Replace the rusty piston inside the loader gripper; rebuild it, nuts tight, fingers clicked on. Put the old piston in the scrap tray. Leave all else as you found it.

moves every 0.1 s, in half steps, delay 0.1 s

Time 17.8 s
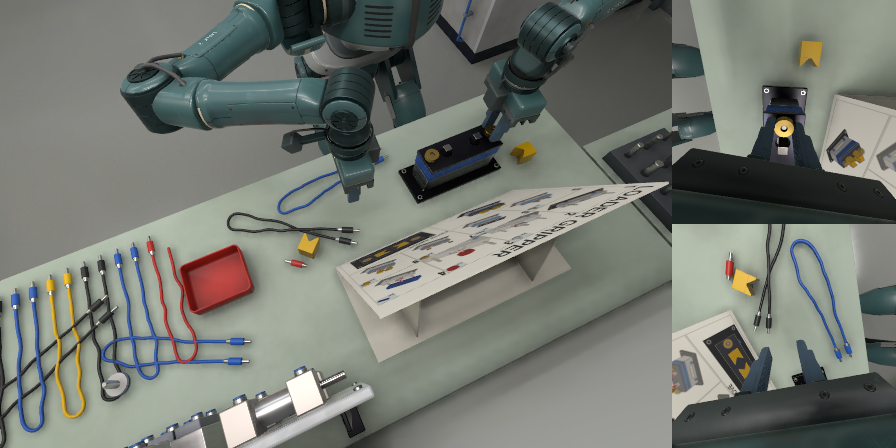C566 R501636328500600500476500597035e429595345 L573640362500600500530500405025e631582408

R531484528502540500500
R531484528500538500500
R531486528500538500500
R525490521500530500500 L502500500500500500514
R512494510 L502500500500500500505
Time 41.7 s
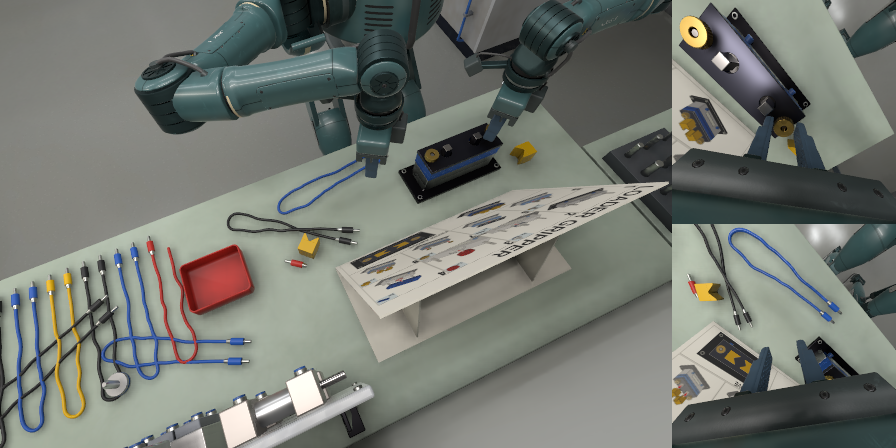C566 R511632337500600500518500598035e437591341 L573639362500600500556500583030e632596405

L500500500498616500500e502506502
L500500500498614500500
L500500500500614500500
L500500500500614500500
L500500500500616500500e500508498
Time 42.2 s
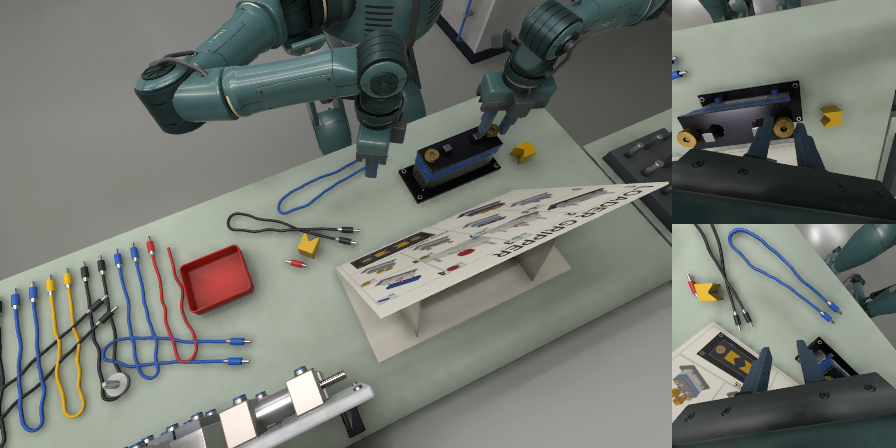C566 R511632337500600500518500598035e437591341 L573640362500600500600500495030e632598405

L500500500500606500500
L500500500500570500500
L500502500500528500500
L500500500
L500500500500500500470
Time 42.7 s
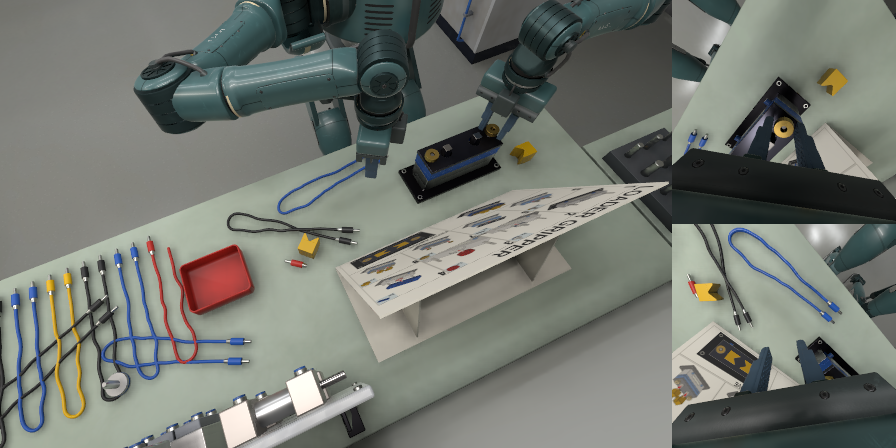C566 R511632337500600500518500598035e437591341 L573640362500600500578500438030e632600405

hold
hold
hold
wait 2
L500500500500454500500
L500500500500408500500e500490502
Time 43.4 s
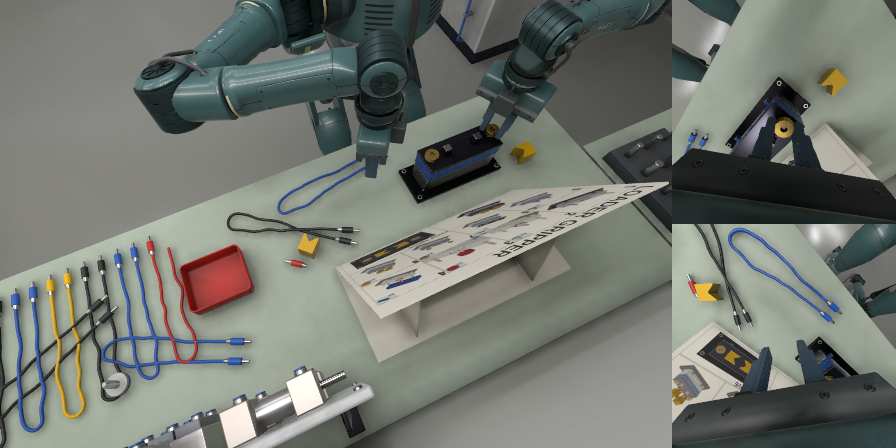C566 R511632337500600500518500598035e437591341 L573640362500600500578500438024e632600405

L500500500500386500500
L500500500500388500500
L500500500500388500500
L500500500500386500500e498486500
L500500500500386500500
